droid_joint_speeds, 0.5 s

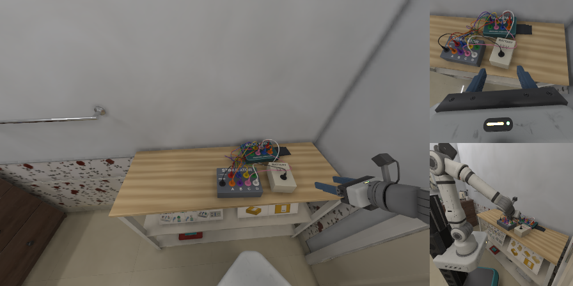R joints 2 -8 136 60 48 -106, 430 132 241, 32 63 -71, 89 -45 0, 66. Torso joints 407. Base. Head 46 43. Camera -19 210 663, 51 53 -68, 72 -69 0

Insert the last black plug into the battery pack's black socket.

done
